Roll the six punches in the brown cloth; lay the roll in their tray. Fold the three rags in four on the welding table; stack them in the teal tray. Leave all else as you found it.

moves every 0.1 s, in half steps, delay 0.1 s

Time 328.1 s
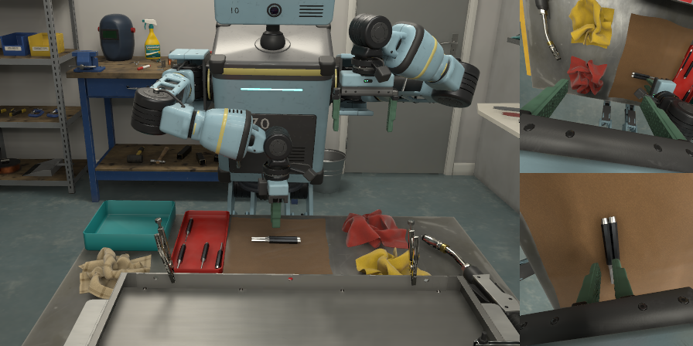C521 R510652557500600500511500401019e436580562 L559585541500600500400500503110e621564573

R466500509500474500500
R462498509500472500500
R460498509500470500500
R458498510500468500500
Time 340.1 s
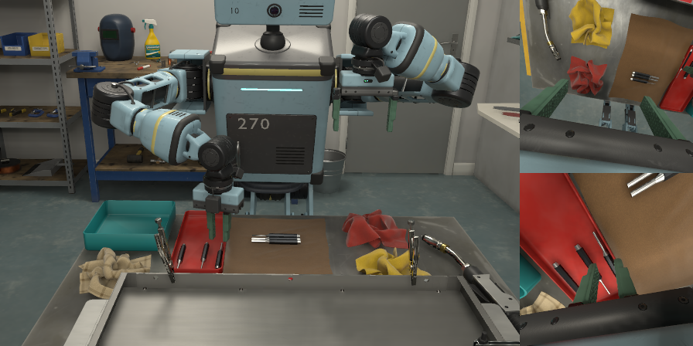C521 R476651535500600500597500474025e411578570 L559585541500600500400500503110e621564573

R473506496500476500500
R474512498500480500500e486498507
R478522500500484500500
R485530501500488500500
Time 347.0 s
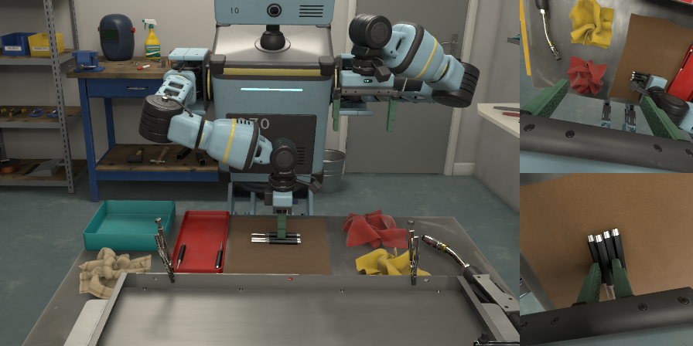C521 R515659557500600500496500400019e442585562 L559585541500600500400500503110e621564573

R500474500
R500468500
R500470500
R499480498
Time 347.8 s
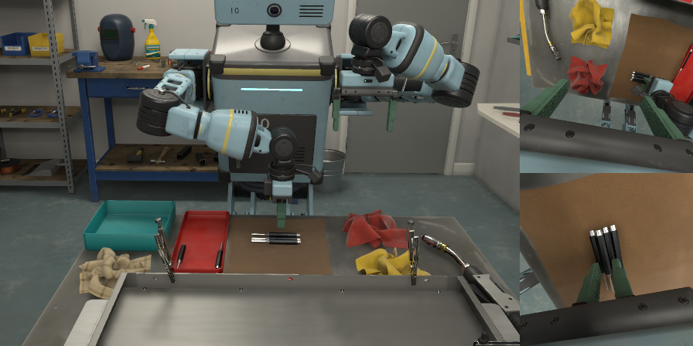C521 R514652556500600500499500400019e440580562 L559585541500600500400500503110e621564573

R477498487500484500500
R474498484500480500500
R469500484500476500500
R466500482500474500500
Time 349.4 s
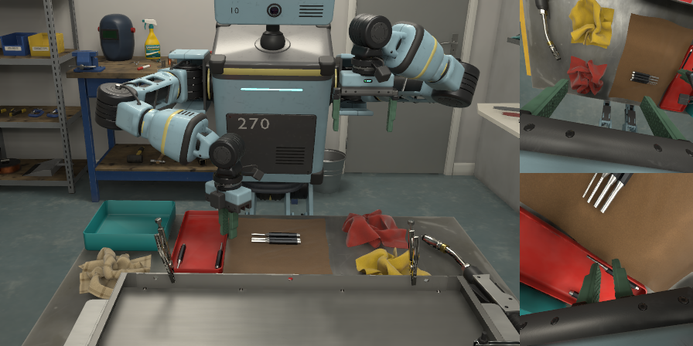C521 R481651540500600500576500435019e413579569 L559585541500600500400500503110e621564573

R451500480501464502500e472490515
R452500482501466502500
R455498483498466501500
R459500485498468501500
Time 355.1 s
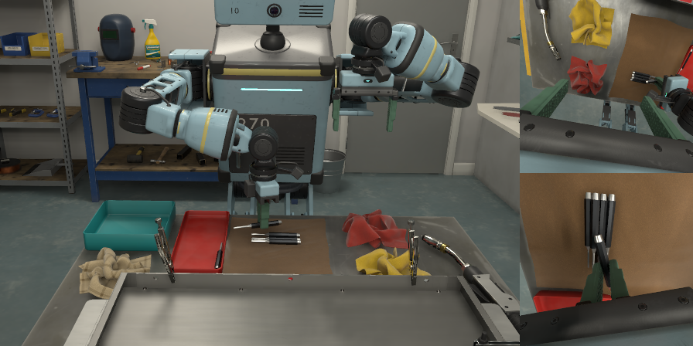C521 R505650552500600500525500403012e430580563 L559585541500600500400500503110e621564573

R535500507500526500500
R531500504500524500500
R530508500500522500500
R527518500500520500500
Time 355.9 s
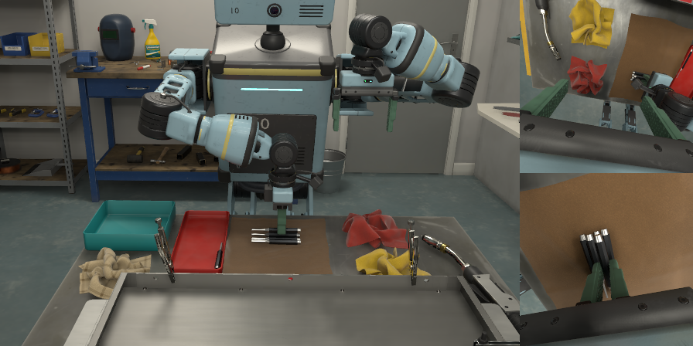C521 R515656553500600500497500400012e441583561 L559585541500600500400500503110e621564573

R500512500
R500508500
hold
R500500500
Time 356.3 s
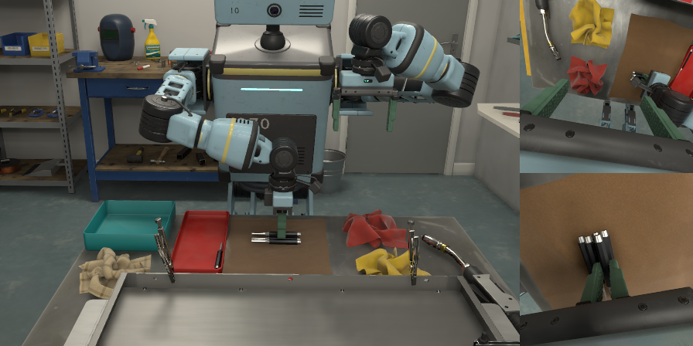C521 R515658553500600500497500400012e442584562 L559585541500600500400500503110e621564573

hold
hold
R500500500500500500510
R500500500500500500507
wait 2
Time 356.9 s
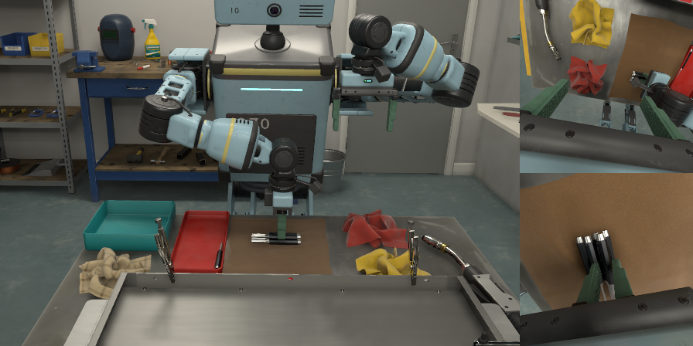C521 R515658553500600500497500400019e442584562 L559585541500600500400500503110e621564573

hold
hold
hold
R500488500
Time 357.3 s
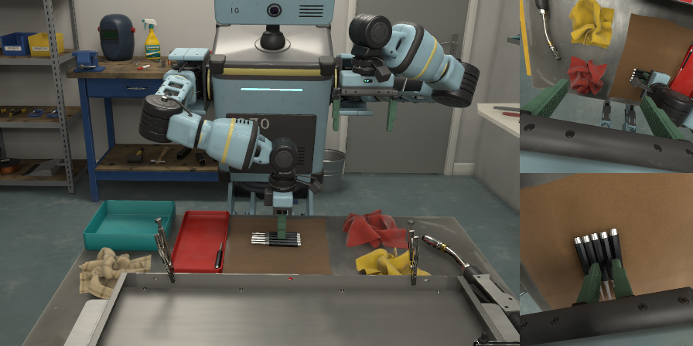C521 R515658553500600500497500400019e442584562 L559585541500600500400500503110e621564573

R500474500
R500468500
R500470500
R499480498
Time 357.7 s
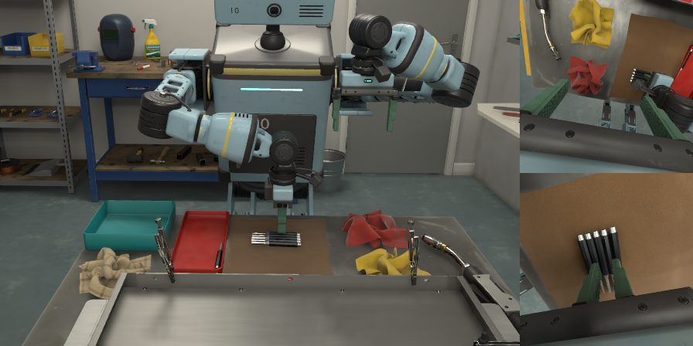C521 R515653553500600500497500400019e441582561 L559585541500600500400500503110e621564573

R498492496500498500500
R495498496500494500500
R492500493500490500500
R490500489500488500500
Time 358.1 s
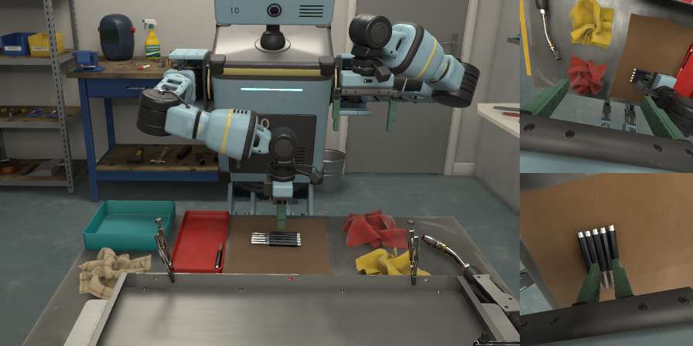C521 R515651552500600500500500400019e441581561 L559585541500600500400500503110e621564573

R486500487500484500500
R484500486500480500500
R483500484500476500500
R479500482500474500500
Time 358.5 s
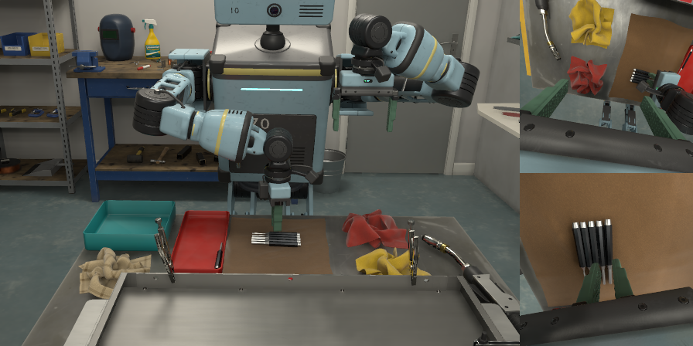C521 R512651550500600500513500401019e438580562 L559585541500600500400500503110e621564573

R477500478500472500500
R475500477500470500500
R473500478501468502500
R472500476501466502500
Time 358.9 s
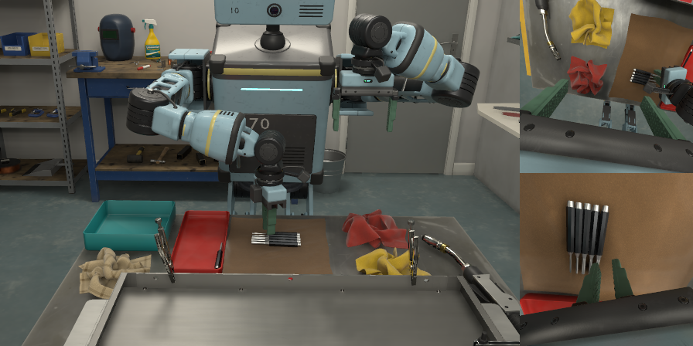C521 R506651545500600500534500406019e434580562 L559585541500600500400500503110e621564573

R472502476500466500500
R471502474500464500500
R469500475500462500500
R467500475500464500500
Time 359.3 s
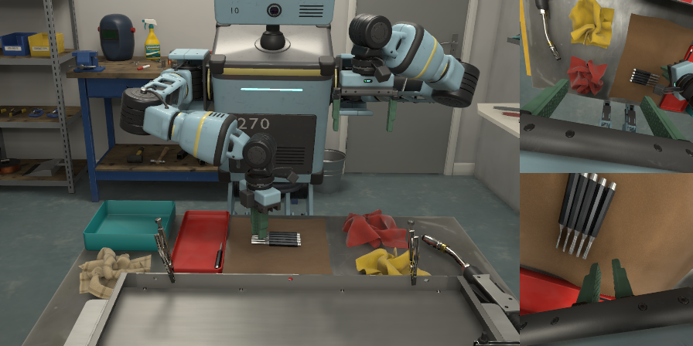C521 R500651540500600501558500418019e430580563 L559585541500600500400500503110e621564573

R467500475498464501500
R467500476498462501500
R468500478500462500500
R468500478500462500500e482492505
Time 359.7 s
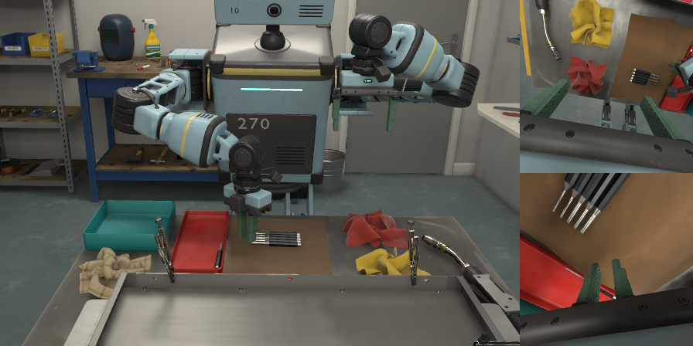C521 R493651535500600500578500438019e425580564 L559585541500600500400500503110e621564573

R469500480500464500500
R468500481501466502500
R468500483501466502500
R470500486500468500500
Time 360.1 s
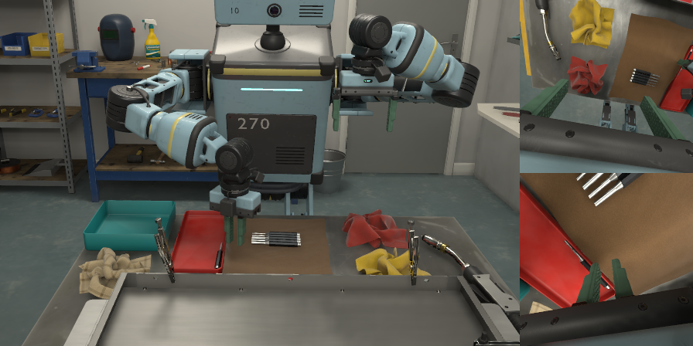C521 R486651531500600500592500460019e421579566 L559585541500600500400500503110e621564573

R471500488500470500500
R473500491500472500500
R474500493500474500500
R473506496500478500500
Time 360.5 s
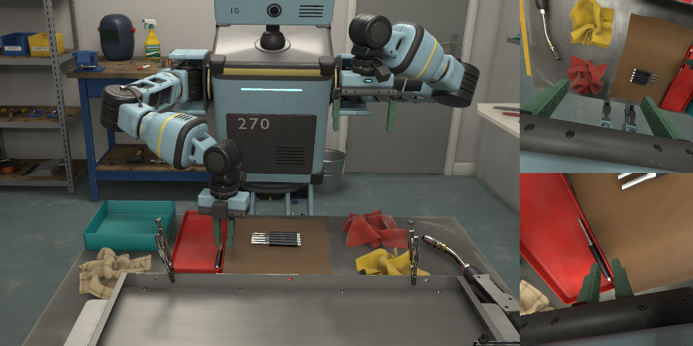C521 R480651528500600500598500482019e417580567 L559585541500600500400500503110e621564573

R475512499500480500500
R480522501500484500500
R487530500500488500500
R491528500
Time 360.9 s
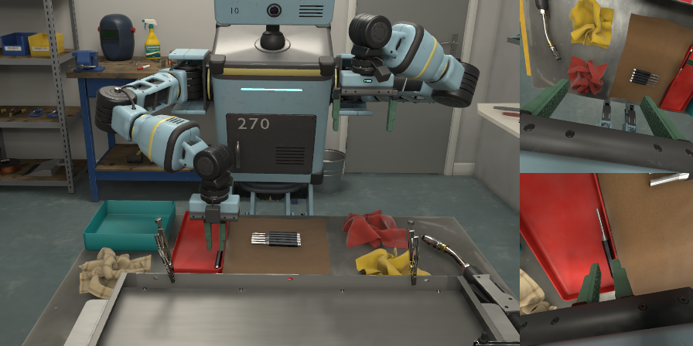C521 R475655528500600500600500496019e413581569 L559585541500600500400500503110e621564573

R496520500
R500514500
R500512500
R500508500
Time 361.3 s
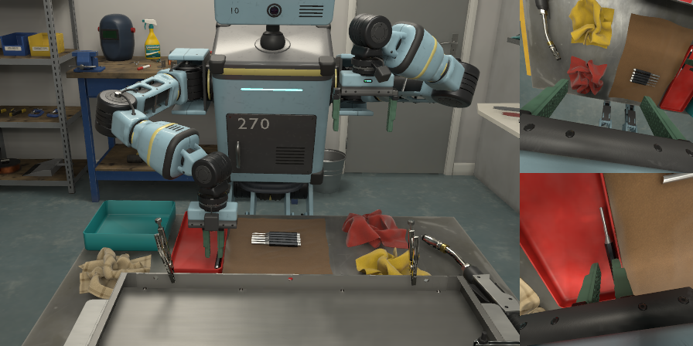C521 R475659528500600500600500497019e413584569 L559585541500600500400500503110e621564573

R500506500
hold
hold
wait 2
R497504499
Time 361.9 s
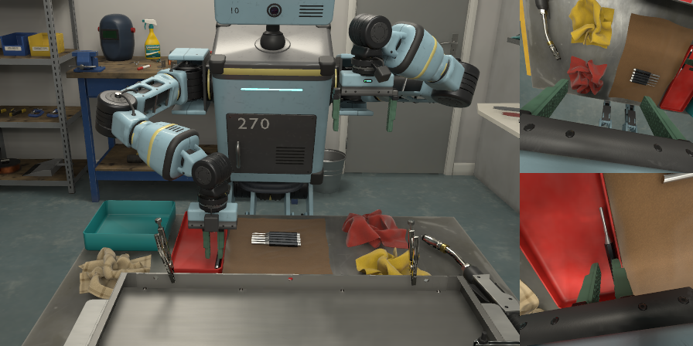C521 R475659528501600500600499497019e413584569 L559585541500600500400500503110e621564573

R496504500
R494504501
R491504500
R488504499
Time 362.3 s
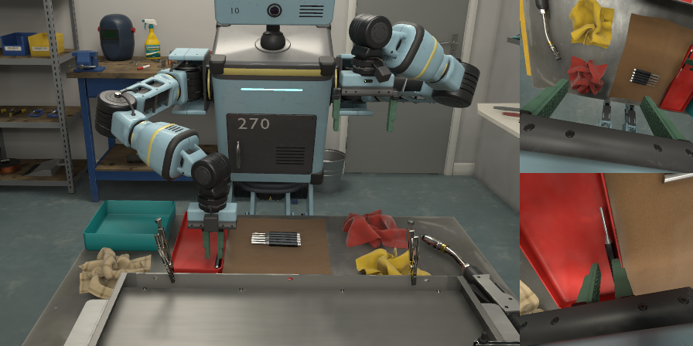C521 R474659528501600500600499497019e413584569 L559585541500600500400500503110e621564573

R488504499
R489504501
R489504501
R489504501
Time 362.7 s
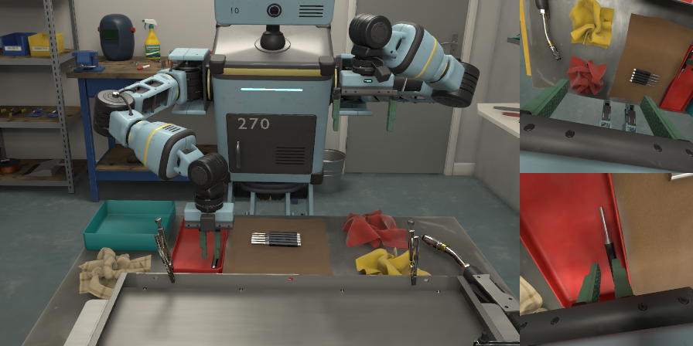C521 R472659528501600500600499497019e411584570 L559585541500600500400500503110e621564573

R492502502
R494500501
R497496499
R500492500
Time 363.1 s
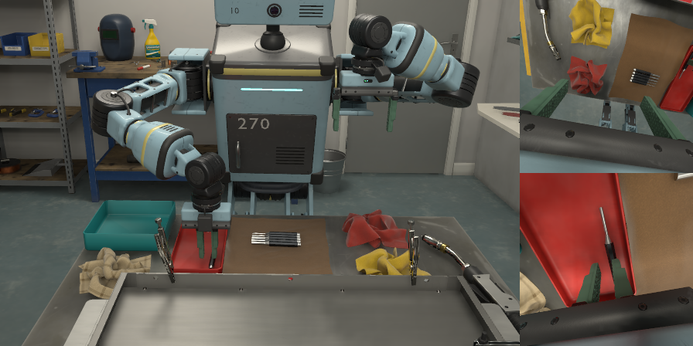C521 R471659528501600500600499497019e410584570 L559585541500600500400500503110e621564573

R500490500
R500494500
hold
hold
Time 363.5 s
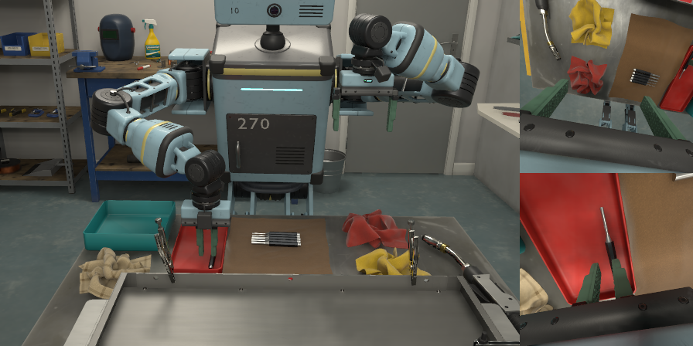C521 R471657528500600500600500497019e410583570 L559585541500600500400500503110e621564573

R506500499
R512500501
R513500500
R513500500
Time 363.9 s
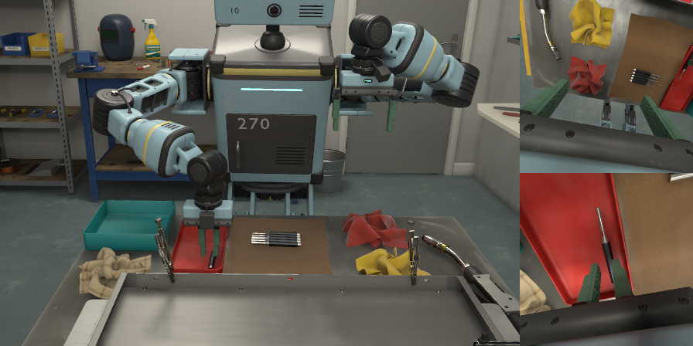C521 R472657528500600500600500497019e411583570 L559585541500600500400500503110e621564573

R509504500500498500500
R504508500
R500512500
R500514500
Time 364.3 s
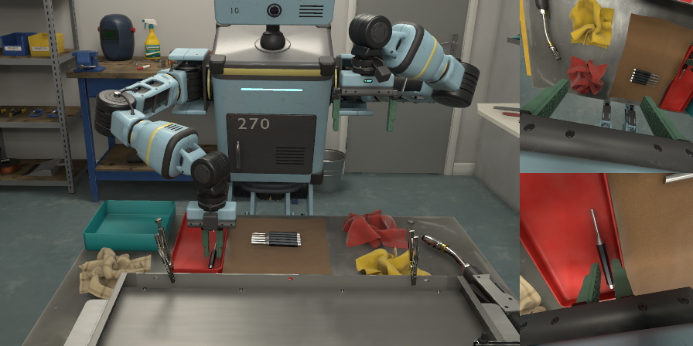C521 R474658528500600500600500498019e413583569 L559585541500600500400500503110e621564573

R500516500
R500512500
R498506501
hold
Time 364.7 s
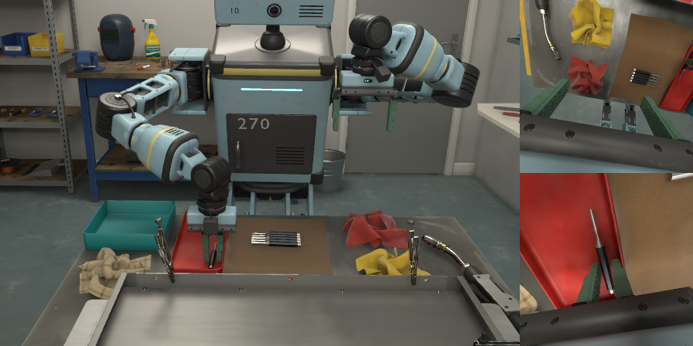C521 R474661528500600500600500498019e413585569 L559585541500600500400500503110e621564573

R500502500
hold
R500500500500500500481
hold
hold
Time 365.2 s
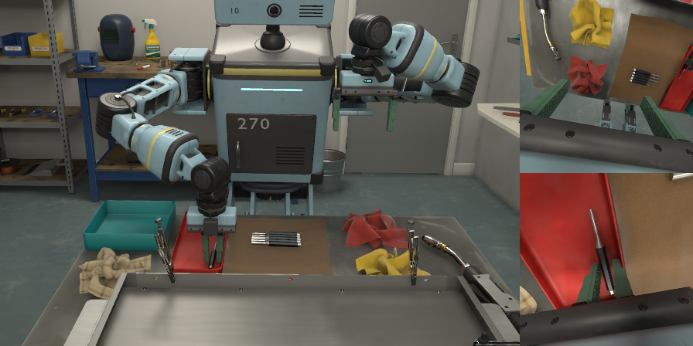C521 R474661528500600500600500498015e413585569 L559585541500600500400500503110e621564573

hold
hold
hold
R500482500
R502466499500502500500
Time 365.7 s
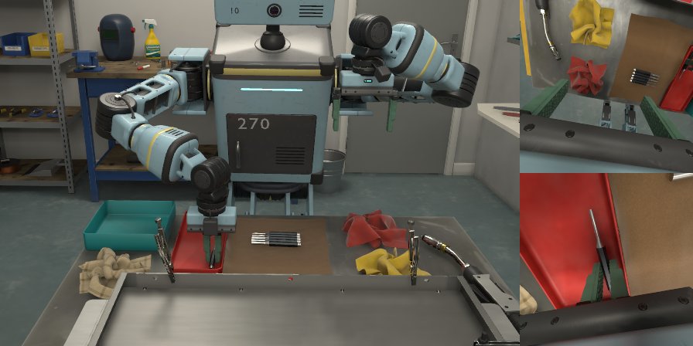C521 R474661528500600500600500498012e413585569 L559585541500600500400500503110e621564573

R502456499e499470498
R503458501501504502500
R505470502501506502500
R505486502500506500500
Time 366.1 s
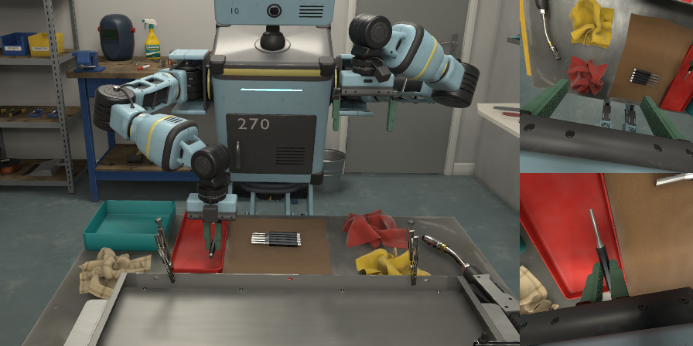C521 R474652528500600500600500495012e412580569 L559585541500600500400500503110e621565573

R507496505500508500500
R511498508500512500500
R514498511500516500500
R516496514499518498500
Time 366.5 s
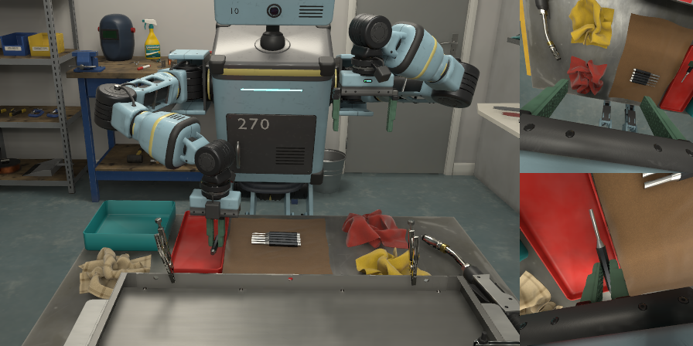C521 R476651529499600500599501488012e413579569 L559585541500600500400500503110e621564573

R518496518499522498500
R519498519500524500500
R522498520500526500500
R524498524500530500500
